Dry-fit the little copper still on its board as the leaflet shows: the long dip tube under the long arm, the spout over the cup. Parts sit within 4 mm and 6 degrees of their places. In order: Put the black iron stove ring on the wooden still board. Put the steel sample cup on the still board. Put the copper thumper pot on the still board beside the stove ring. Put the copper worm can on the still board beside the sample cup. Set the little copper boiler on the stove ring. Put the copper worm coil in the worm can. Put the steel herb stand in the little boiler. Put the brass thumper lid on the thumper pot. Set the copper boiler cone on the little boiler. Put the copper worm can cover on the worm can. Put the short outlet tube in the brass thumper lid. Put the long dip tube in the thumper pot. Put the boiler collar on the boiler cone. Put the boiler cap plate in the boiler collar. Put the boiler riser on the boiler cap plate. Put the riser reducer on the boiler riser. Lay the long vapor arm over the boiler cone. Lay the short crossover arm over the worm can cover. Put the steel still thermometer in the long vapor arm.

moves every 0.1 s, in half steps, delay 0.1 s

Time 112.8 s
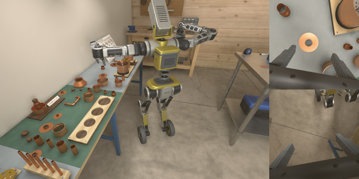C535 R613616610500600500404500473110e675577579 L409646574513598517578500438093e430588498

L412518432489492509500
L414518433489492509500
L415524432489494509500
L414524433491494507500
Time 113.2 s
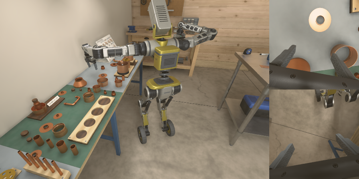C535 R613616610500600500404500473110e675577579 L388651557506599509582500443093e430588497

L415524432491494507500
L418526432491494507500
L420530436492494506500
L427532441494496505500
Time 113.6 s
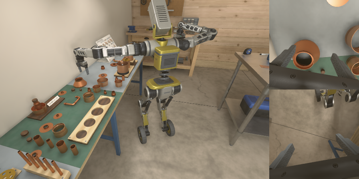C535 R613616610500600500404500473110e675577579 L370657542502600503585500447093e429590501

L444530455495496504500
L465526472497498502500
L483516488
hold
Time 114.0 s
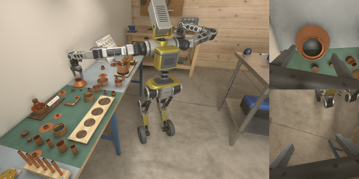C535 R613616610500600500404500473110e675577579 L361662534500600500585500448093e427594508

hold
hold
L497514502
L495528507
L497530505
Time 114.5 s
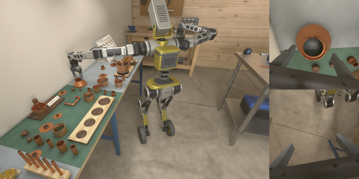C535 R613616610500600500404500473110e675577579 L361664535500600500586500448093e427595510

L498520501
L500510500
hold
hold
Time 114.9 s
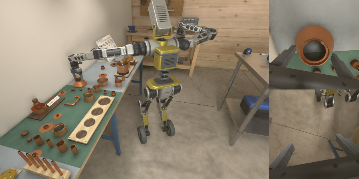C535 R613616610500600500404500473110e675577579 L360668535500600500585500448093e427597511

L500500500498500501466
hold
hold
hold
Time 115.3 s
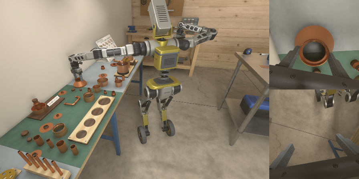C535 R613616610500600500404500473110e675577579 L360668535499600500585500448073e427596511

hold
hold
L504482502
L509464505
L526446513
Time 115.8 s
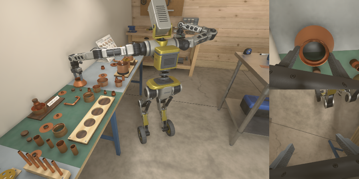C535 R613616610500600500404500473110e675577579 L361665536499600499585500448074e427595509

L545434521
L558432528
L563434531502500499500
L567438536
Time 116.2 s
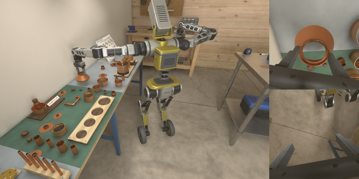C535 R613616610500600500404500473110e675577579 L373651541499600500585501448074e430588498

L571442538e512492470
L574446538e510498477
L573448537
L572450532
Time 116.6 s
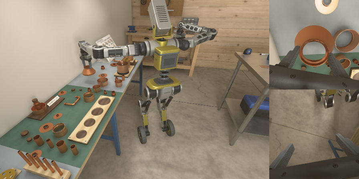C535 R613616610500600500404500473110e675577579 L388639549499600500585501448074e432586492

L569454529
L555464520
L537474514
L519486508
